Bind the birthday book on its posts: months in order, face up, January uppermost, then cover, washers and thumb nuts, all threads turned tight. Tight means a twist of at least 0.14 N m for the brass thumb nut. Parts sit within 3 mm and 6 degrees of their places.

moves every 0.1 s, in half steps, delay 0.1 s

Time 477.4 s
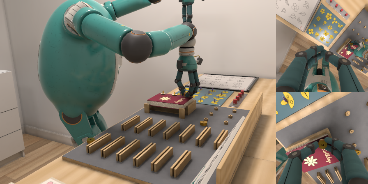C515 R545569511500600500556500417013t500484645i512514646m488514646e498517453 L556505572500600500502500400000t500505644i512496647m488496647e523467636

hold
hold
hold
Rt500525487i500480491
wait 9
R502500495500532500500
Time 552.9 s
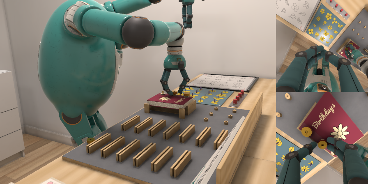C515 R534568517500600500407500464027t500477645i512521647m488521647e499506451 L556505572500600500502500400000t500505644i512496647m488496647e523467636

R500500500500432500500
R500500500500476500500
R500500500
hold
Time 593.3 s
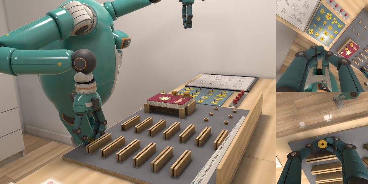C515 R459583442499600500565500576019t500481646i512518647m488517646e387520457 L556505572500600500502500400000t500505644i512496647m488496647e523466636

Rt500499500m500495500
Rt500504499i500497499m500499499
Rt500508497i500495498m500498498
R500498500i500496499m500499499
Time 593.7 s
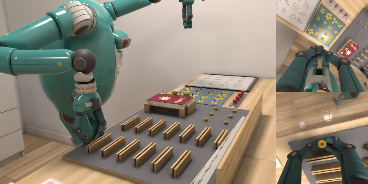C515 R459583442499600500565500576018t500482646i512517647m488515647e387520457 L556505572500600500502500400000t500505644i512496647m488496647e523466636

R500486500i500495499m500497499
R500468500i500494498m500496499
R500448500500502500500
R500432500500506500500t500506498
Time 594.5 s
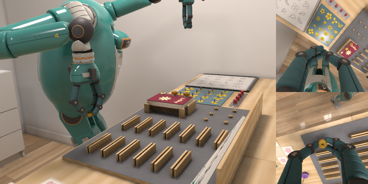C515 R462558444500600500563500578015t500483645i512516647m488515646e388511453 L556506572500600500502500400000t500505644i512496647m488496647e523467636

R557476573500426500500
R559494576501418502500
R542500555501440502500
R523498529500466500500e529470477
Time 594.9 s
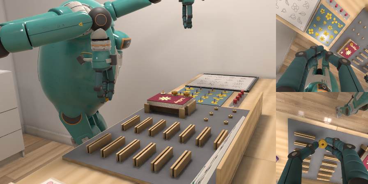C515 R472555458499600500518501598015t500484645i512516647m488515646e398508445 L556505572500600500502500400000t500505644i512496647m488496647e523466636

R515498517501478497500e514404482
R513500518502480499500e519370484
R516502519503480501500e530404488
R513502514502486499500e522456494
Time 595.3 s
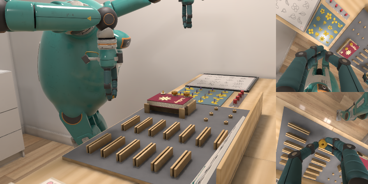C515 R475555463499600500500500600015t500484645i512516647m488515646e404490440 L556505572500600500502500400000t500505644i512496647m488496647e523466636

hold
hold
hold
hold
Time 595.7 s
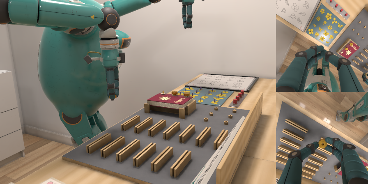C515 R477555464500600500496500600015t500484645i512516647m488515646e407485439 L556505572500600500502500400000t500505644i512496647m488496647e523466636

hold
hold
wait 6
Ri500492497
hold
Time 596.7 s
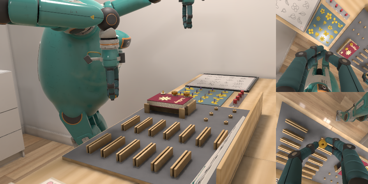C515 R477555464500600500496500600015t500484645i512516647m488515646e407485439 L556505572500600500502500400000t500505644i512496647m488496647e523466636

hold
hold
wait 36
R512500507500490500500e519510493
R528500513500478500500e539522484
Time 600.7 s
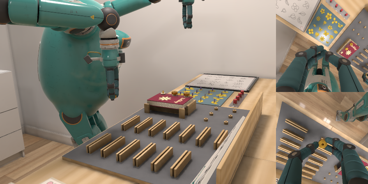C515 R477555464500600500496500600015t500484645i512516646m488515646e407485439 L556505572500600500502500400000t500505644i512496647m488496647e523466636

R548500521500466500500e561526475
R563500530500454500500e586522472
R577500536500440500500e612496475
R588498545502432499500
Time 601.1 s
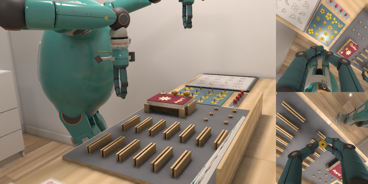C515 R486555469499600500471500596015t500484645i512516646m488515646e421490434 L556505572500600500502500400000t500505644i512496647m488496647e523466636

R586498554502424499500
R579500564500418500500
R568500574500414500500
R557498582502412499500e620414556
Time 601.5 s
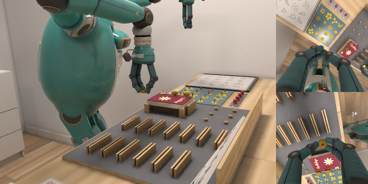C515 R505555481499600500424500565015t500484645i512516646m488515646e450475435 L556506572500600500502500400000t500505644i512496647m488496647e523466636

R544498588502412499500e607434562
R533500593502412499500e598450566
R527500594502414499500e586462570 Le502500499
R522500593503416501500e577474568
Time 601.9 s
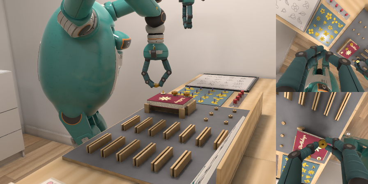C515 R515555500500600499400500503015t500484645i512516646m488515646e475459449 L556505572500600500502500400000t500505644i512496647m488496647e524467636

R519500582503426501500e563490558
R514504566502442499500e550496549
R508514545502466499500
R507514530502484499500
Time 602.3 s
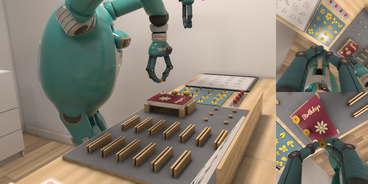C515 R519555518499600500414499450015t500484645i512516646m488515646e490455463 L556506572500600500502500400000t500505644i512496647m488496647e523466636

R504508513
hold
hold
hold
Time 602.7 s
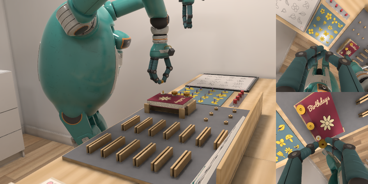C515 R520557522500600500418500443015t500484645i512516646m488515646e494456467 L556505572500600500502500400000t500505644i512496647m488496647e523466636

R500500500
hold
R500500500
hold
Rt500507498m500494498
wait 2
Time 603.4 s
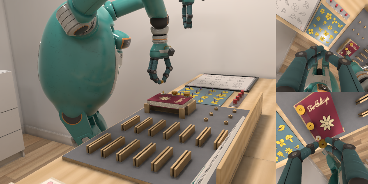C515 R520557522500600501417500444015t500484645i512516646m488515646e494456467 L556505572500600500502500400000t500505644i512496647m488496647e523466636

hold
hold
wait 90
Rt500509497i500494498m500495499
hold
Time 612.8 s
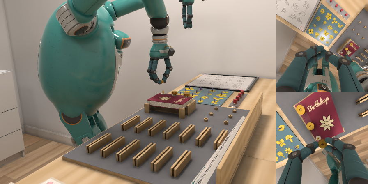C515 R520557522500600501417500444015t500483645i512516646m488515646e494456467 L556505572500600500502500400000t500505644i512496647m488496647e523466636

hold
hold
hold
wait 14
Rt500508497i500493498m500494497
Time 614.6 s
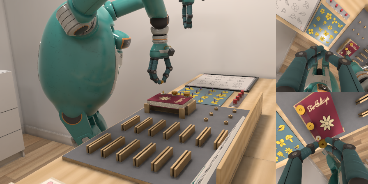C515 R520557522500600501417500444015t500484645i512516646m488515647e494456467 L556505572500600500502500400000t500505644i512496647m488497647e523466636

hold
hold
hold
hold
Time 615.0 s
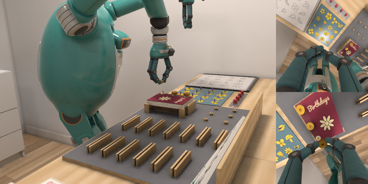C515 R520557522500600501417500444015t500484645i512516646m488515646e494456467 L556505572500600500502500400000t500505644i512496647m488496647e523466636

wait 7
R507512510499500503500e516522501
R515526517e530552497
R514530515499500503500e526562490
R507518505e511540490
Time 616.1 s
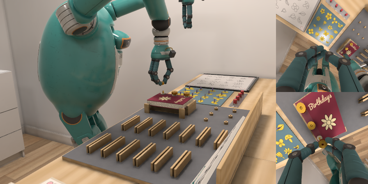C515 R522560524498600500417499444015t500484645i512516646m488515646e497461466 L556505572500600500502500400000t500505644i512496647m488496647e523466636

R501506502
R498502501
hold
hold
